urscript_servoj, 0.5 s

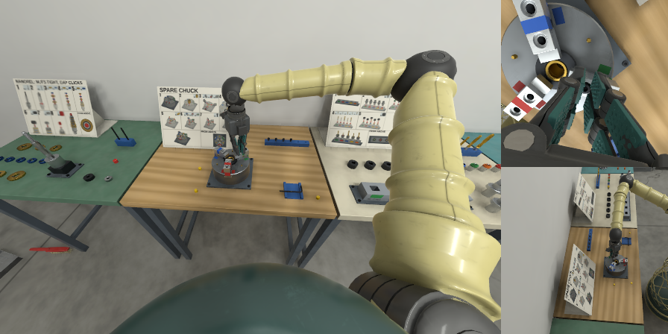R joints 115 41 70 112 -74 -80 54, 672 -116 989, 0 0 -100, 22 -98 0, 11. Torso joints 576. Base. Head -15 45. Camera 129 -22 1427, 68 -18 -71, -26 -97 0
servoj([2.0150, 0.7166, 1.2162, 1.9616, -1.2858, -1.4003, 0.9413])
rq_move(230)
set_torso([0.576])
set_base([0.000, 0.000, 0.0000])
set_head([-0.2610, 0.7847])

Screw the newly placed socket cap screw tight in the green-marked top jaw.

servoj([1.9981, 0.7214, 1.2372, 1.9604, -1.2931, -1.4137, 0.7105])
rq_move(255)
set_torso([0.575])
set_base([0.000, 0.000, 0.0001])
set_head([-0.2593, 0.7842])
